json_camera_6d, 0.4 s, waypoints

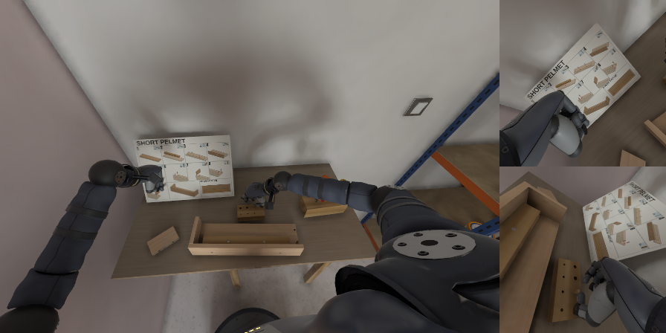R 17 169 807, 0 69 72, -93 -27 25, 9, tips 18 30 106, 18 64 108, 7 43 74, -10 41 66, -21 39 60. L -324 80 657, 0 69 72, -10 72 -69, 0, tips 22 -44 81, 18 -48 125, 6 -43 75, -10 -40 66, -22 -39 60. Base. Camera 1603, 0 -69 -72
{"right": {"position": [0.017, 0.169, 0.807], "rotation": [-0.367, 0.670, -0.645, -0.930, -0.266, 0.253], "gripper": 0.009, "thumb": [0.018, 0.030, 0.106], "index": [0.018, 0.064, 0.108], "middle": [0.007, 0.043, 0.074], "ring": [-0.010, 0.041, 0.066], "little": [-0.021, 0.039, 0.060]}, "left": {"position": [-0.324, 0.080, 0.657], "rotation": [0.995, 0.071, -0.066, -0.097, 0.718, -0.689], "gripper": 0.000, "thumb": [0.022, -0.044, 0.081], "index": [0.018, -0.048, 0.125], "middle": [0.006, -0.043, 0.075], "ring": [-0.010, -0.040, 0.066], "little": [-0.022, -0.039, 0.060]}, "base": [0.000, 0.000, 0.000]}

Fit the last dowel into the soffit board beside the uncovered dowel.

{"right": {"position": [0.017, 0.182, 0.821], "rotation": [-0.368, 0.670, -0.645, -0.930, -0.269, 0.251], "gripper": 0.009, "thumb": [0.018, 0.030, 0.106], "index": [0.018, 0.064, 0.108], "middle": [0.007, 0.043, 0.074], "ring": [-0.010, 0.041, 0.065], "little": [-0.021, 0.039, 0.060]}, "left": {"position": [-0.323, 0.080, 0.657], "rotation": [0.995, 0.071, -0.066, -0.097, 0.718, -0.689], "gripper": 0.000, "thumb": [0.021, -0.045, 0.080], "index": [0.017, -0.048, 0.124], "middle": [0.006, -0.043, 0.074], "ring": [-0.010, -0.040, 0.066], "little": [-0.022, -0.039, 0.059]}, "base": [0.000, 0.000, -0.001]}
